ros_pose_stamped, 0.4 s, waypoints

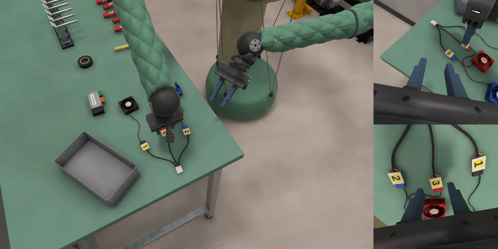R 688 -718 900, -21 -3 -98, 13 -99 0, 42. L 687 -522 971, 42 -67 -61, -85 -53 0, 34. Camera 1214 -788 1720, -53 15 -84, 32 95 -3
right_pose: {position: {x: 0.6883, y: -0.7184, z: 0.9000}, orientation: {x: 0.992, y: 0.062, z: -0.105, w: 0.008}}
right_gripper: {position: 0.0419}
left_pose: {position: {x: 0.6867, y: -0.5222, z: 0.9706}, orientation: {x: 0.787, y: -0.434, z: 0.384, w: 0.212}}
left_gripper: {position: 0.0341}

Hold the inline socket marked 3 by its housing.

right_pose: {position: {x: 0.6872, y: -0.7185, z: 0.8975}, orientation: {x: 0.992, y: 0.062, z: -0.105, w: 0.008}}
left_pose: {position: {x: 0.6867, y: -0.5223, z: 0.9710}, orientation: {x: 0.787, y: -0.434, z: 0.384, w: 0.212}}
